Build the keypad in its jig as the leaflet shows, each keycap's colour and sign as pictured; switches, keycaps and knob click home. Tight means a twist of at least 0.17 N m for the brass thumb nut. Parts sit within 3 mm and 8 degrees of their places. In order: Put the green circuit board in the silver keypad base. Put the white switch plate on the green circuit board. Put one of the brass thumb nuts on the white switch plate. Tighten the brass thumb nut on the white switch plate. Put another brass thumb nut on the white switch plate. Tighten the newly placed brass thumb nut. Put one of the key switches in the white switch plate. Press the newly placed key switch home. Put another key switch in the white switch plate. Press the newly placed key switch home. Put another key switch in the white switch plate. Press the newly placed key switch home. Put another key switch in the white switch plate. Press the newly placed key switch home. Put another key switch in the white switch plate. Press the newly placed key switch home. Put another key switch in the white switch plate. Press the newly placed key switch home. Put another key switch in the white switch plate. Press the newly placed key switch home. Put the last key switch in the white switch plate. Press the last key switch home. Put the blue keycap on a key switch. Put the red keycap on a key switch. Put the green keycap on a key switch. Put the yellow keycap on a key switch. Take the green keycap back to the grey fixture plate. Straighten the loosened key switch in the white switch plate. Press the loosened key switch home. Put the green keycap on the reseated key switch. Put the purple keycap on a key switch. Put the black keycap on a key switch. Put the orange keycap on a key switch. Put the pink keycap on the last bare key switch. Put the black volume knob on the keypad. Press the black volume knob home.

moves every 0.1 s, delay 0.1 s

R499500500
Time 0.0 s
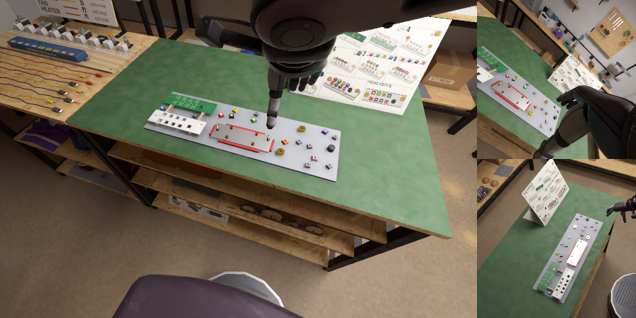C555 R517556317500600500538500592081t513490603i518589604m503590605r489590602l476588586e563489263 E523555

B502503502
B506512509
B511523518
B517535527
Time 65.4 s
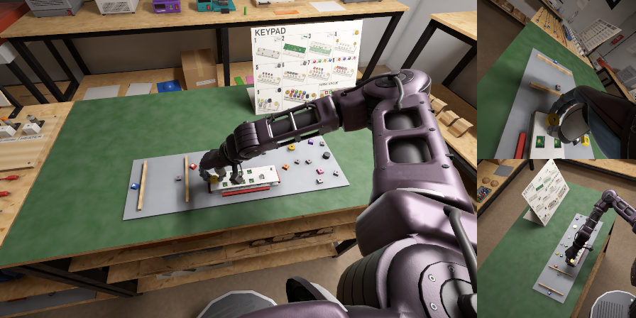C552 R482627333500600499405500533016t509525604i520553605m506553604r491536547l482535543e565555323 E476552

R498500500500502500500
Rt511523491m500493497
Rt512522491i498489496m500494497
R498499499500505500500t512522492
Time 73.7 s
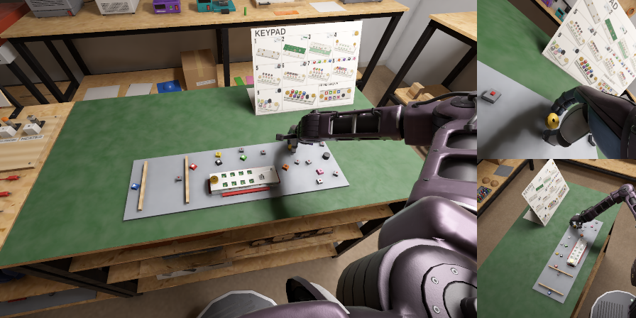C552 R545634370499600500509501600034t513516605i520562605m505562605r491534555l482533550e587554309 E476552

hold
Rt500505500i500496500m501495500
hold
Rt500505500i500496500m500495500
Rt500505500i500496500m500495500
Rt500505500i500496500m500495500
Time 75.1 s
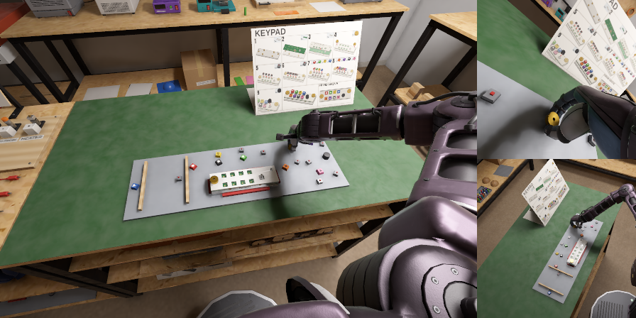C552 R545633370500600499508501600019t513524604i520556605m505555605r491534553l482533548e588554308 E476552

R480480475500470501500r500500498
R473484465500458500500t500507499r500500498l500500498
R468487458500450500500t500509498m500495499r500500498l501501498
R466490457500448500500i499496499r500500498
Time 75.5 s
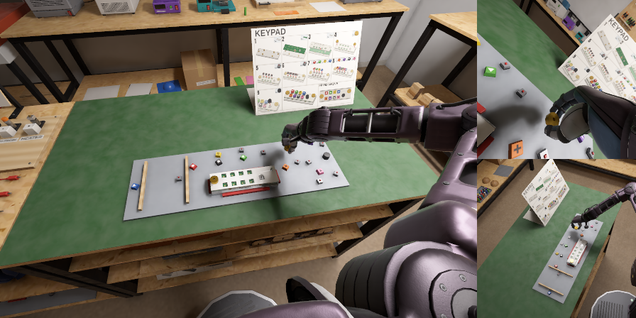C552 R538626362500600500473500596019t513524605i520555605m505555605r492534551l482533546e593552302 E476552

R468492460500451501500r500500498l500501498
R474495468500460501500m499494498r500501498e502502497
R482499479499473501500
R490501488499485501500
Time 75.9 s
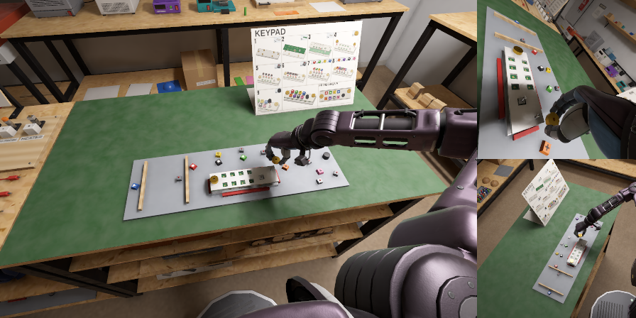C552 R527623347501600500421500561018t513524605i520555605m505555606r492534549l482534544e596552299 E476552

R495501495
Rr500501499l500501499
hold
hold
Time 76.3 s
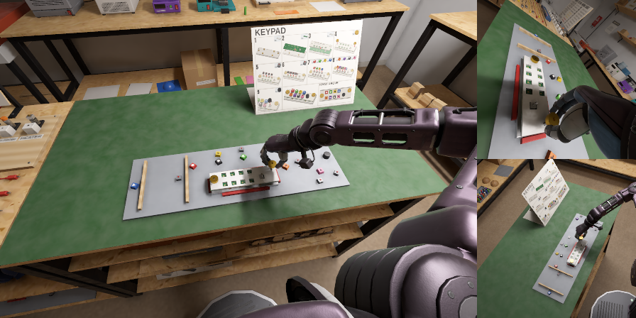C552 R525622344500600500414500550018t513524605i520555605m505554606r492535548l482535543e596552300 E476552

hold
R499501499
R500503498
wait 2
R499501499
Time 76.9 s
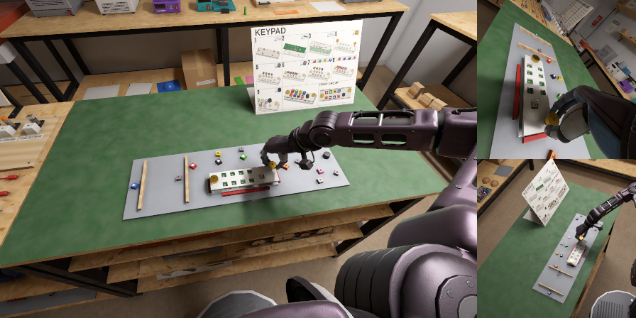C552 R525623343500600500414500550018t513524605i520555605m505554606r492536547l482535543e596552299 E476552

R499503499
R499505499
R499507499
hold
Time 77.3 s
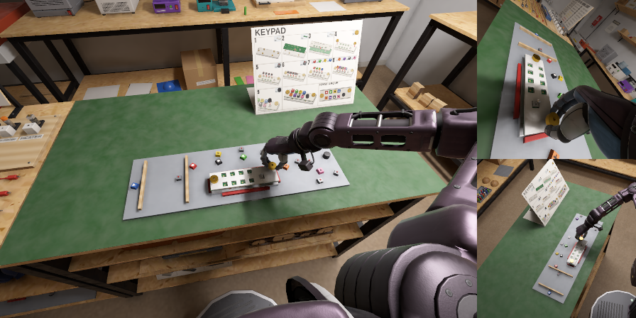C552 R525624343500600500414500550018t513524605i520555605m505554606r492536547l482535543e596552300 E476552

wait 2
Rt500506498i500498499m500496498
Rt500502500i500499500m500499500
Rt500499500i500501500m500501500
Rt500497500i500503500m500503500
Rt500495500i500505500m500505500
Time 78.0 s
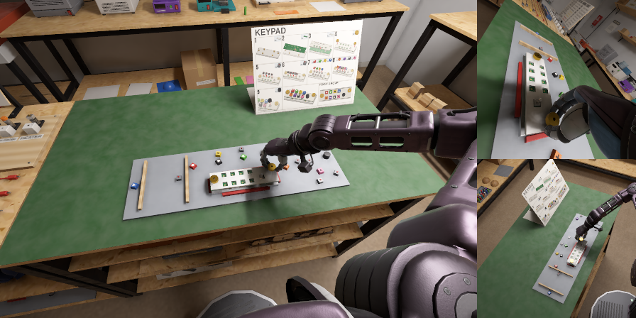C552 R525626343500600500414500550021t513523605i520556605m505556606r492536547l482535543e595552300 E476552

Rt500493500i500507500m500507500r500500501l501498502
Rt500495500i500503500m500505500r500498506l500498505
Rt500498500m500502500l500499504
Rr500499503l500500502
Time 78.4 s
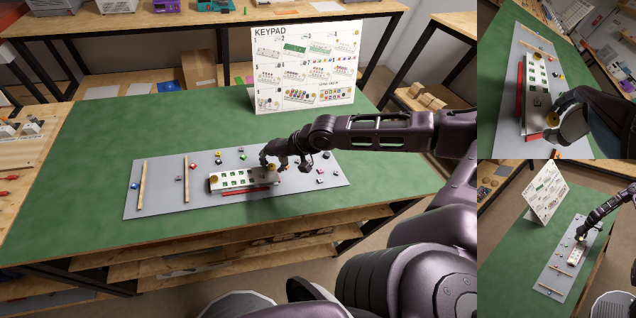C552 R525626343500600500414500550033t513517605i520562605m505562606r492534551l482533546e595552300 E476552

R498501500m501499500r500500502l500500501
R497502500r500500502l500500501
hold
Rr500500502l501500502
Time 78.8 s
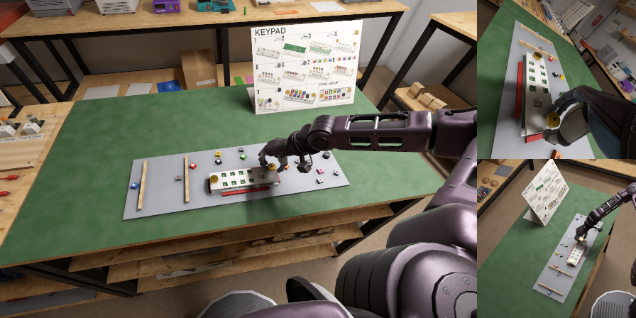C552 R524626343500600499414500550032t513517605i520561605m506562606r492534554l482533548e595553301 E476552

R499500499
hold
Rl500500501
R499499504
R498499512501500499500
R495500512
